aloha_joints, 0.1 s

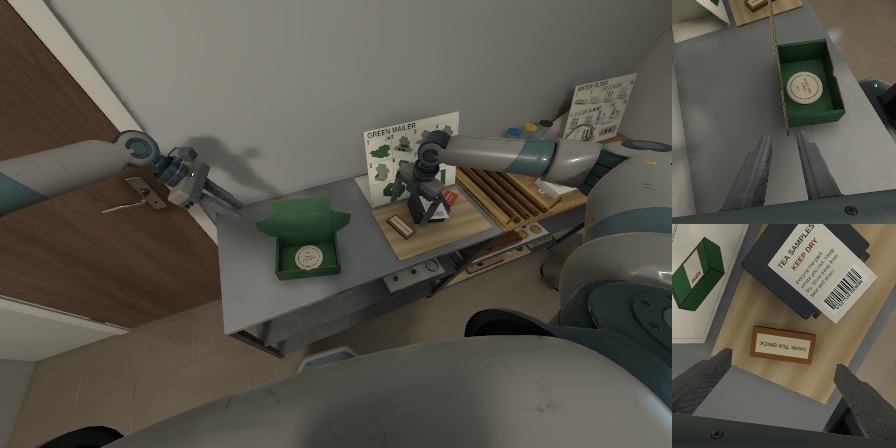R joints 71 62 -90 106 77 -76 113, 546 -389 117, 0 0 -100, -92 -38 0, 128. L joints 86 47 -98 98 113 -60 -55, 597 156 222, -9 -52 -85, -99 13 3, 32. Torso joints 861. Base. Head -14 54. Camera 127 -18 736, 56 -14 -81, -25 -97 0
[1.496, 0.821, -1.709, 1.712, 1.964, -1.041, -0.958, 0.25, 1.245, 1.076, -1.568, 1.846, 1.338, -1.335, 1.976, 1.00, 0.861, 0.000, 0.000, 0.000, -0.251, 0.949]

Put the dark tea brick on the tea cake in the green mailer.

[1.496, 0.820, -1.709, 1.711, 1.965, -1.041, -0.959, 0.25, 1.167, 1.041, -1.585, 1.770, 1.287, -1.254, 1.953, 1.00, 0.861, 0.000, 0.000, 0.000, -0.252, 0.948]
